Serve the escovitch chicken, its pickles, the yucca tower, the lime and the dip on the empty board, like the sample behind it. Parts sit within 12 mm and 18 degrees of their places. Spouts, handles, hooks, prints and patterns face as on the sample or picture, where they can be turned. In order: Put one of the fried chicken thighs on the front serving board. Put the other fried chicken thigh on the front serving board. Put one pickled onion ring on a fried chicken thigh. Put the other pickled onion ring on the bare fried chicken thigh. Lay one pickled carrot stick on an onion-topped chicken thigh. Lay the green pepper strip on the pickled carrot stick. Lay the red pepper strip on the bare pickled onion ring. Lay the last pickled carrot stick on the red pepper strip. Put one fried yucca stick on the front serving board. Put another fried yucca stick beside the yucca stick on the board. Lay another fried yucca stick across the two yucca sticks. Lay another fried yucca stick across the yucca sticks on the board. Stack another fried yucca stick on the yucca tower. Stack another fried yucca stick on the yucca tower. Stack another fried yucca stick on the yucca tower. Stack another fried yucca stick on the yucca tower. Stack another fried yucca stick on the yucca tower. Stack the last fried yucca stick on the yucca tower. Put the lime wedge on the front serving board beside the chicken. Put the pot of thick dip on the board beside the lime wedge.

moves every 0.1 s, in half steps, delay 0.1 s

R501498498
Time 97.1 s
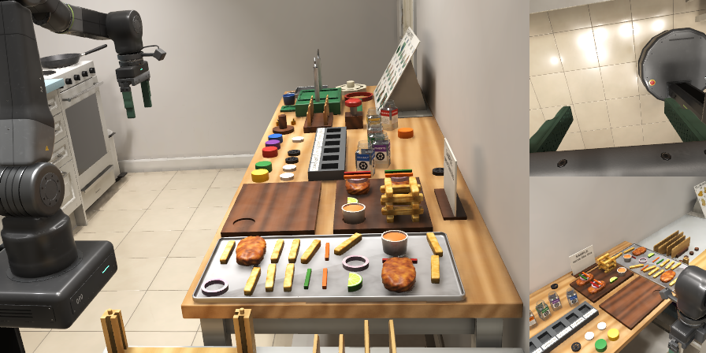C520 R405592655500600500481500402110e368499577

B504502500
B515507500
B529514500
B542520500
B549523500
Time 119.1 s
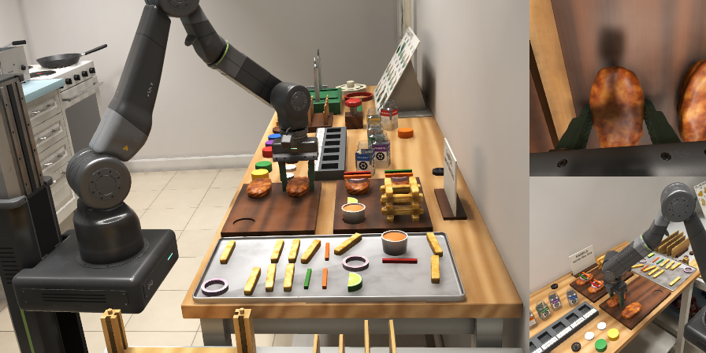C520 R508640606500600500401500514057e448513590

R499500497500500500510
hold
hold
hold
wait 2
R498488499
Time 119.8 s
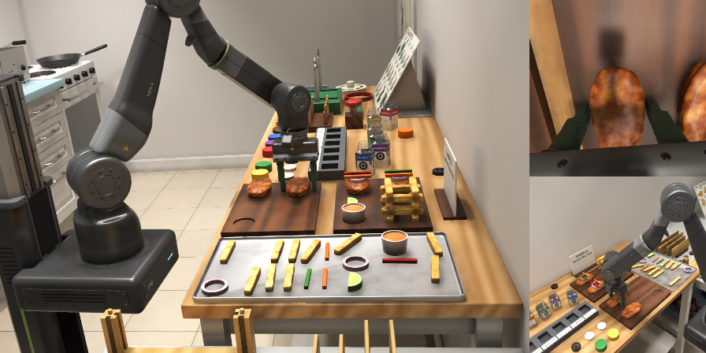C520 R508640606500600500401500514067e448513590

R498470499
R498450493
R502436482
R508438456500498500500
R517454421500494500500
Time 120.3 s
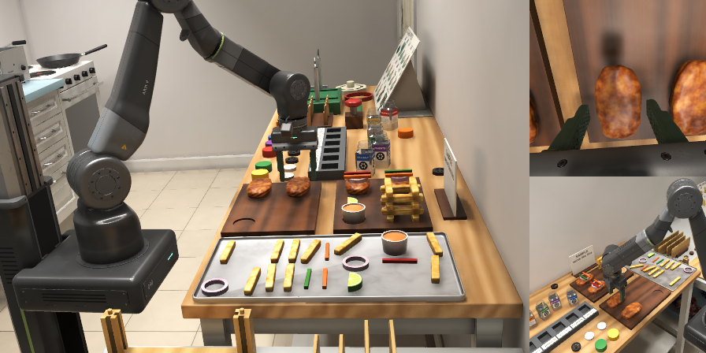C520 R509629603500600500401500513067e442508584

R523472398500490500500
R525484390500486500500
R525490390500484500500
R526496389500486500500
R526502389500486500500
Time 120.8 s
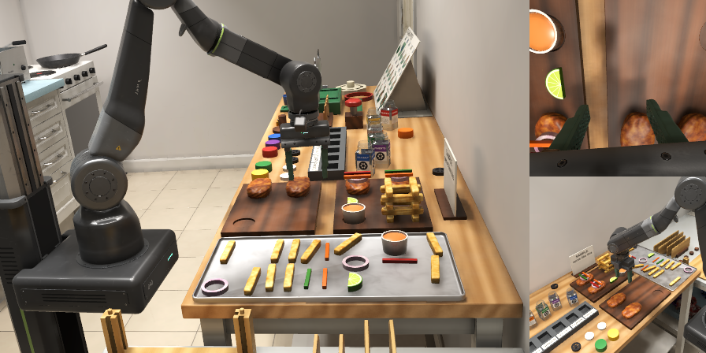C520 R515623576500600500400500502067e444507572

R526504389498484499500
R523506390498484499500
R523510390498486499500
R525514390498486499500
R525516392500486500500
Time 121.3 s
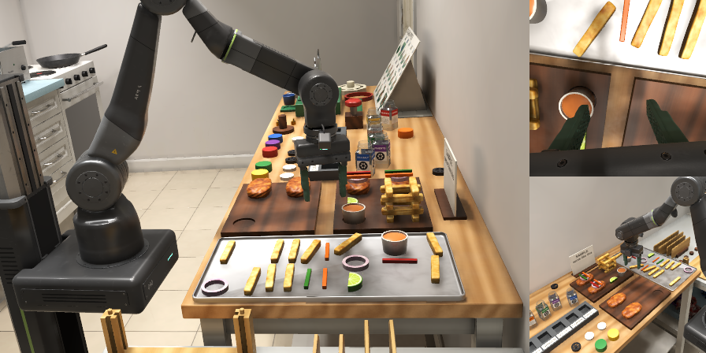C520 R523626546500600500401500488067e452511560

R525518392500486500500
R524522394498484499500
R523530398498484499500
R520536406498486499500
R515538427500486500500
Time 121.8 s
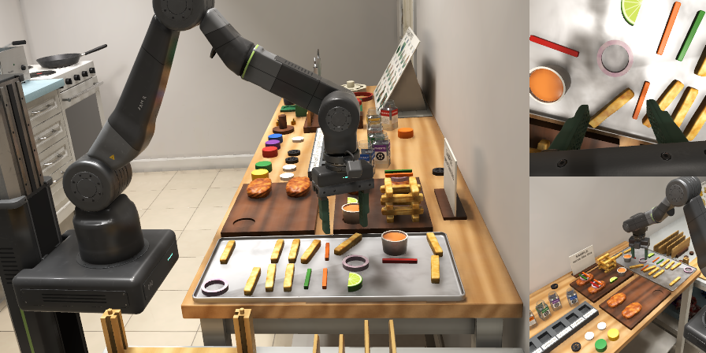C520 R529632518500600500403500474067e463519547

R507534458500488500500
R503522484498492499500
R501508496
hold
hold
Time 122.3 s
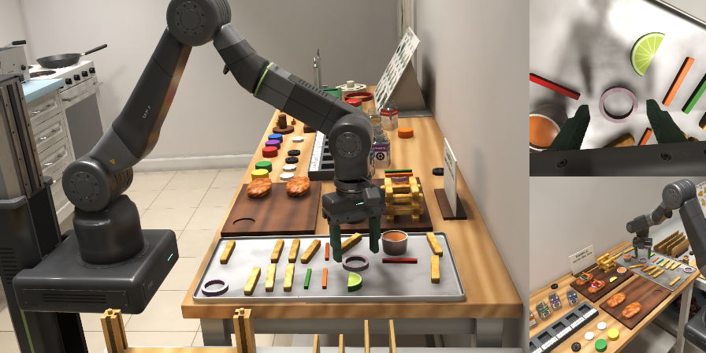C520 R532639510500600500406500467067e467523543

R497502503500500500491
R497504503
R497506503
R497508503
R497508501
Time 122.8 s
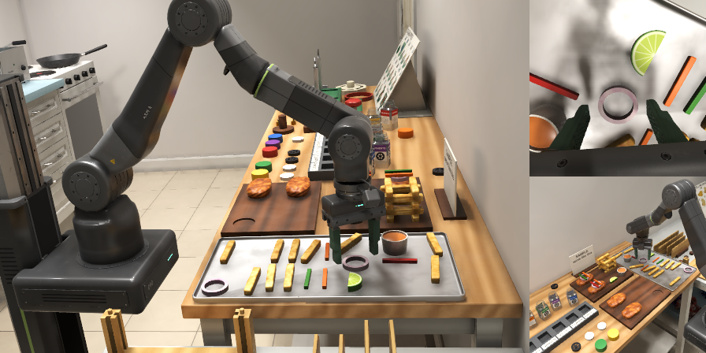C520 R531640510499600500406499467058e467523543

R497508501
R497512501
R497514501
R498510499
hold
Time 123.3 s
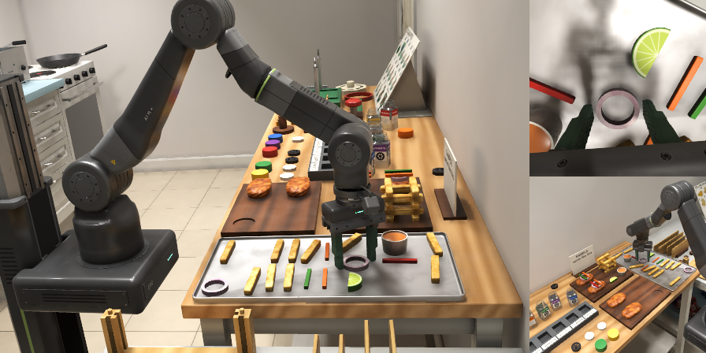C520 R531644510499600500406499467058e469524543

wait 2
R499498502500500500497
R499498502500500500496
hold
R497498501500500500497
hold
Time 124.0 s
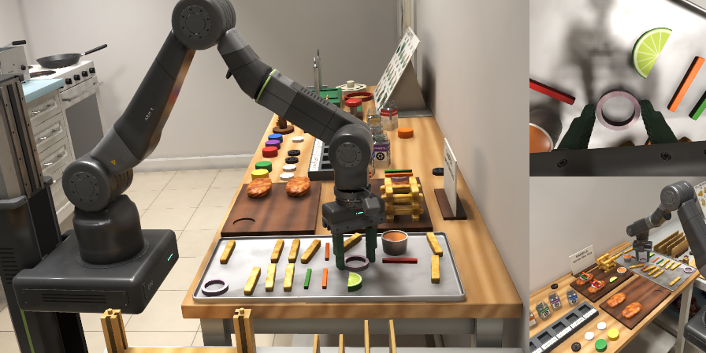C520 R531644510499600500406499467051e469525543

R498498499501500498497
hold
hold
R499490504
R498474506
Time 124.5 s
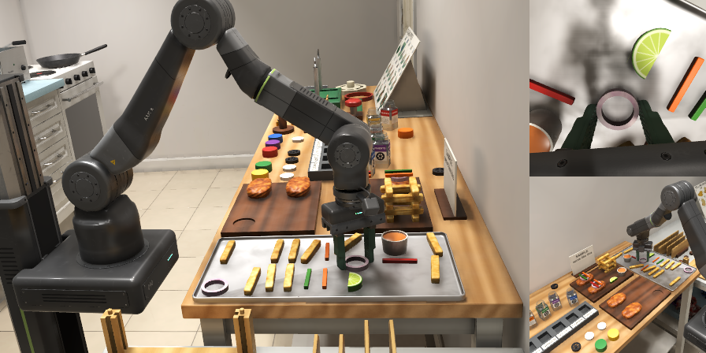C520 R531643510500600500406500467049e468524543

R492458525
R484450556
R479452584
R475462597
R473474603
